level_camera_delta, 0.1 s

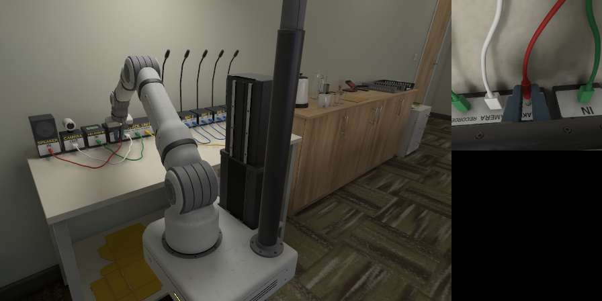R -504 457 1218, -27 90 33, -78 0 -63, 12. Base. Camera 1301, 1 38 92, 100 -3 0

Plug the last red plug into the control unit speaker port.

R499500501500500500488
